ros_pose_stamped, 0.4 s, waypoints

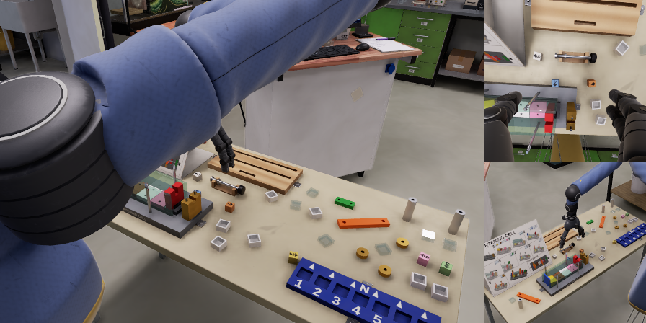R 696 -130 166, -1 -2 -100, -25 -97 2, 151, tips 0 -88 177, 15 86 178, -15 86 178. Base. Camera -160 -498 727, 81 24 -53, 29 -96 2
pose: {position: {x: 0.6957, y: -0.1303, z: 0.1656}, orientation: {x: 0.992, y: -0.124, z: -0.005, w: 0.008}}
gripper: {position: 0.1509}
thumb: {thumb_x: 0.0000, thumb_y: -0.0876, thumb_z: 0.1768}
index: {index_x: 0.0152, index_y: 0.0856, index_z: 0.1781}
middle: {middle_x: -0.0152, middle_y: 0.0859, middle_z: 0.1780}
base: {forward: 0.0000, left: 0.0000, turn_left: 0.000}

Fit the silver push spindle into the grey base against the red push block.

pose: {position: {x: 0.7549, y: -0.1718, z: 0.1272}, orientation: {x: 0.993, y: -0.120, z: 0.000, w: -0.001}}
gripper: {position: 0.1523}
thumb: {thumb_x: 0.0000, thumb_y: -0.0891, thumb_z: 0.1769}
index: {index_x: 0.0152, index_y: 0.0863, index_z: 0.1780}
middle: {middle_x: -0.0152, middle_y: 0.0866, middle_z: 0.1779}
